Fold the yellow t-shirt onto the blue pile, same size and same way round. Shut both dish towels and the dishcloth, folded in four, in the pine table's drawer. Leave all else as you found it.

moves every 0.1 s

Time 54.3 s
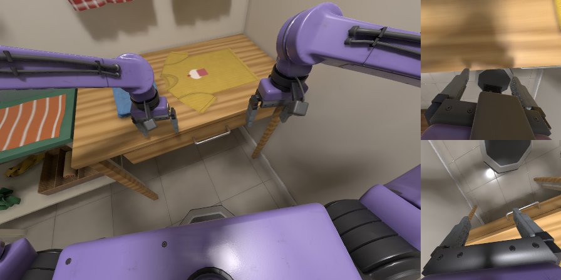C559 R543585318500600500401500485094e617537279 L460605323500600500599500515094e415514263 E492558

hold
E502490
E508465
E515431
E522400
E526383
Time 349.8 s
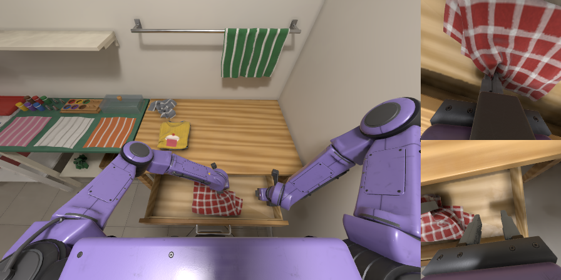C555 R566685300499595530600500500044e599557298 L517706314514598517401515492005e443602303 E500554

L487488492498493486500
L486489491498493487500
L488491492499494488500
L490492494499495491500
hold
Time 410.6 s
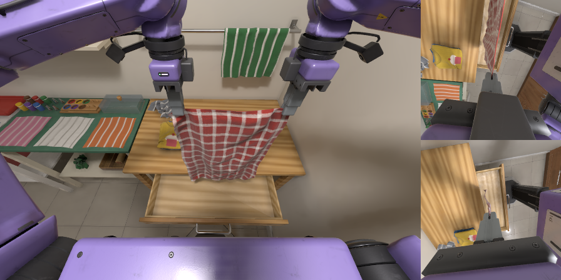C555 R551566318500599488500488401002e603516258 L482567317500599488500488401002e410528284 E500554

hold
hold
hold
hold
hold
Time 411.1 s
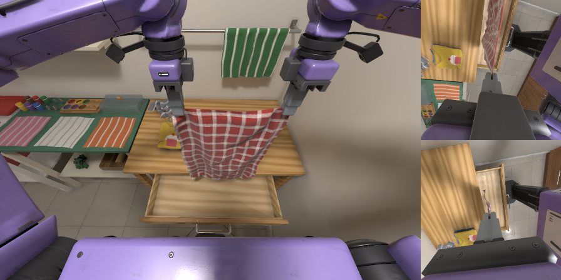C555 R551566318500599488500488401002e603516258 L482567317500599488500488401002e410528284 E500554

hold
hold
R501511500 L500511500
R502523500e514514509 L501523501
R503538501501500500500e523525517 L502538502
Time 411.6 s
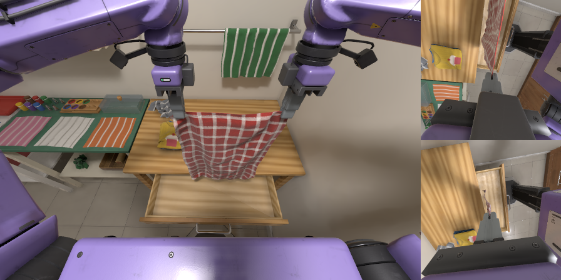C555 R552571318500599488500488401002e604517260 L483571318500599488500488401002e410529285 E500554

R503546503e525529519 L503546503501500500500
R503548505502500500500e520526517 L503548505
R503545508502500500500 L503545507503500500500
R502538516506500500500 L502538516506500500500
R502531527510500500500 L501531527510500499500e499520512
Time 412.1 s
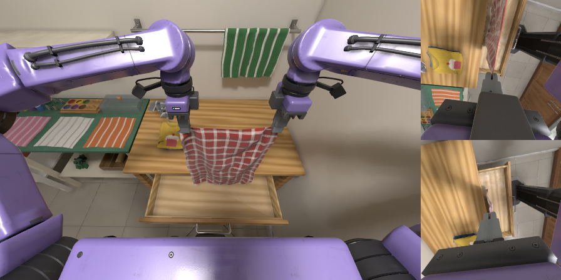C555 R553589321500600492500492400002e612527266 L484589321499600492500492400002e408538290 E500554

R501526541514500500500 L501526541513500499500e502520513
R501522552515500500500 L502523552515500499500e504520514
R501519556517500500500 L501520556517500500500e506518513
R501516556518500500500e494506515 L501517555518500500500e505517511
R500513552520500500500 L500513551520500500500e503515508
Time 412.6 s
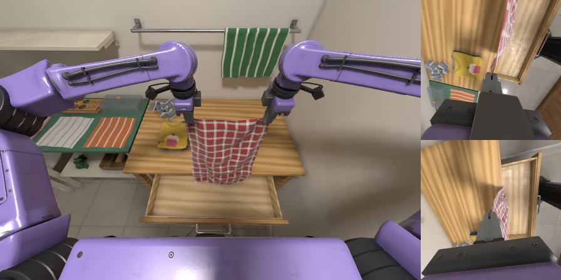C555 R553598341500599513500513401002e610531273 L484598341500599513500513401002e409545295 E500554

R500511549521500500500 L500510548521500500500e501515507
R500510547522500500500 L500509547521500500500
R500511547522500500500 L500511548521500500500
R500514549521500500500 L500515550520500500500
R500517551519500500500 L500518551519500499500e503519508
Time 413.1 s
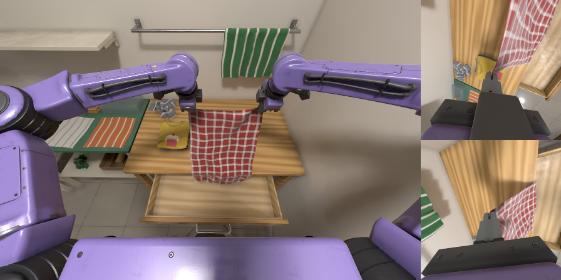C555 R553603361501592540500540408002e608534278 L484603361500592540500540408002e411551298 E500554

R500521550518499500500 L500521550518500499500e505521509
R500523549517499500500 L499524548517500499500e505523509
R500527545515500500500 L499527545515500500500e507523509
R500530541513500501500 L500531541513500500500e509523509
R500534536511500501500 L500535537511500500500e510525509
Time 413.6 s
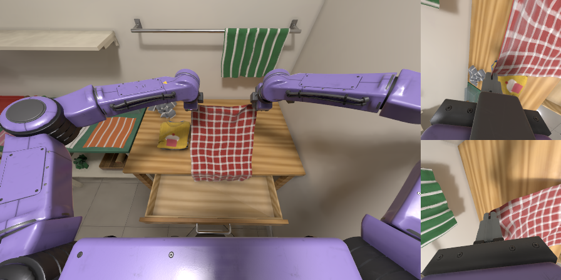C555 R553614379500582557500557418002e604539287 L484614379500582557500557418002e414560302 E500554

R501537533510500500500 L500537534510500500500
R501536532509500500500 L500536531509500500500
R500532531509500500500e487523520 L499532530509500500500
R500523530508500500500e489522517 L499523530508500500500
R500514530508500500500 L499515530508500500500
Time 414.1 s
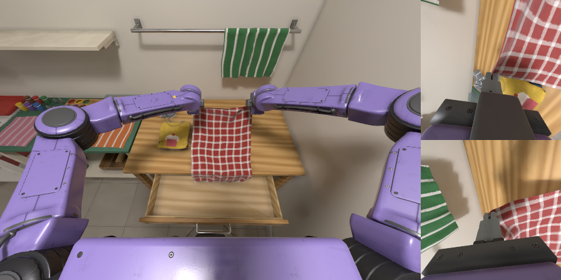C555 R553627392500575566500566425002e599548295 L484627392500575566500566425002e418568305 E500554

R500506531508500500500 L500507531508500500500
R500502531508500500500 L500502531508500499500
R500499531507500500500 L500499531507500499500e514510504
R500498531507500500500 L499499530506500500500
R500498526506500500500 L499498526506500500500
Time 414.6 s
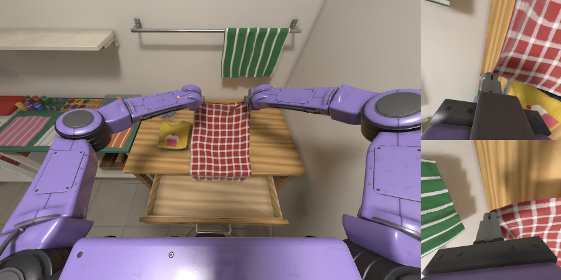C555 R553628404500569573500573431002e594553300 L484628404500569573500573431002e424572307 E500555

R501498520505500500500 L499498520
R500498511 L500498512
R500498505
hold
L500499500501500500500
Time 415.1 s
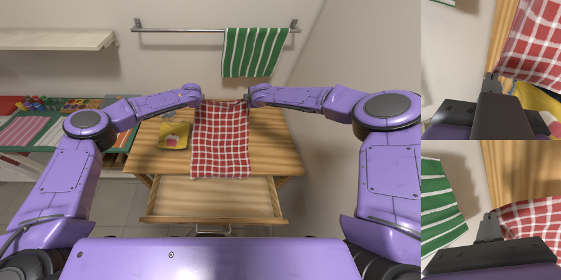C555 R553627408500566575500575434002e591555301 L484627408500567575500575433002e428573308 E500554

hold
hold
hold
hold
hold
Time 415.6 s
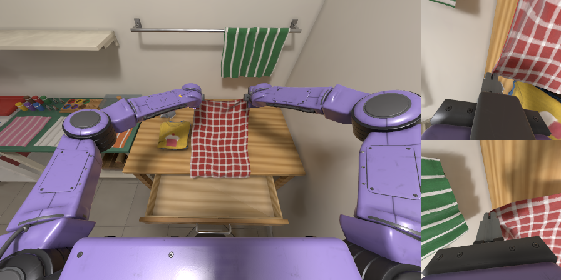C555 R553628408500566575500575434002e591555301 L484627408500566575500575434002e427573308 E500554

hold
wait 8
Re493492501
Re487486501
Re481482502
R500499500
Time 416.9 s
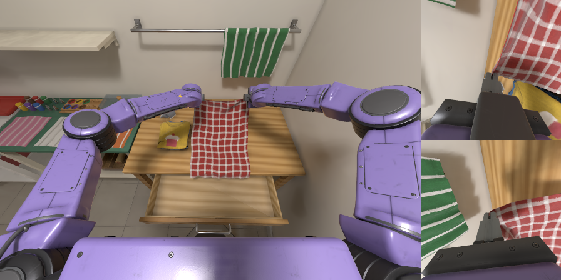C555 R553628408500566575500575434002e588552302 L484628408500566575500575434002e427573308 E500554

hold
hold
hold
hold
hold
